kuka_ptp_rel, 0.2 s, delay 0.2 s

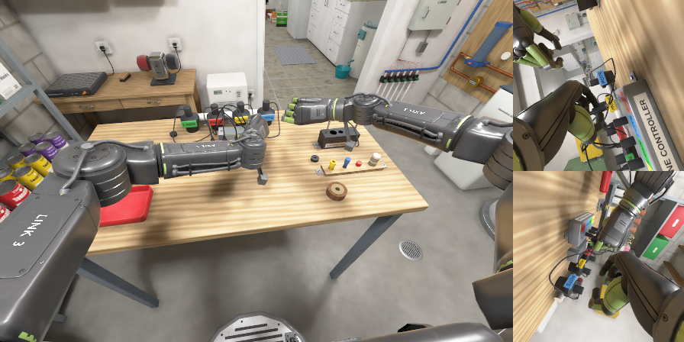R joints 90 50 -103 76 -11 28 23, 669 -206 134, 88 22 -41, -23 97 4, 15, tips 17 26 106, 17 68 108, 6 44 74, -10 40 66, -22 40 59. L joints 83 4 -103 76 8 -63 25, 661 -48 88, 79 47 -40, -53 85 -4, 2, tips 20 -35 105, 18 -59 107, 6 -45 62, -10 -43 55, -23 -42 51. Torso joints 398. Base. Camera 103 -13 505, 67 -9 -74, -13 -99 0

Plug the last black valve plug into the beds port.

R: PTP_REL {A1 0.16, A2 -0.07, A3 -0.13, A4 0.34, A5 -0.07, A6 -0.38, A7 0.20}
R: GRIP(15.1)
L: PTP_REL {A1 0.09, A2 0.35, A3 0.03, A4 0.26, A5 0.02, A6 0.09, A7 -0.06}
L: GRIP(0.0)
